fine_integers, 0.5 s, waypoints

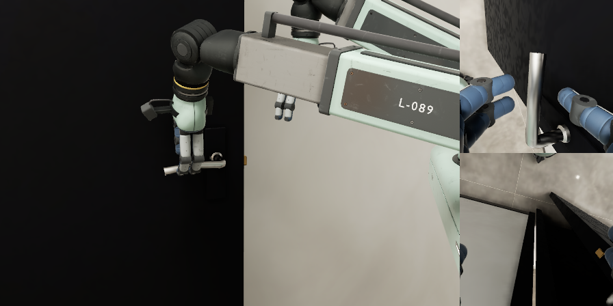R 408 -323 1103, 0 0 -100, 45 89 0, 126, tips 0 -75 146, 12 74 147, -12 74 147. L 608 -107 1042, 21 -37 -91, 45 -78 42, 40, tips 0 29 145, 12 -28 146, -12 -28 146. Camera 295 903 1348, 21 -94 -27, -98 -22 0
40833,-32287,110339,7260,30537,7,12610,0,-7489,14558,1152,7364,14674,-1152,7364,14674,60812,-10746,104241,26226,7025,1560,3989,0,2901,14539,1152,-2798,14625,-1151,-2797,14626

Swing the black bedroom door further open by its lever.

40841,-32340,110318,7260,30538,8,12610,0,-7487,14560,1151,7360,14675,-1151,7360,14675,61298,-11617,101971,26222,7032,1571,2446,0,1960,14536,1151,-2074,14622,-1151,-2073,14622
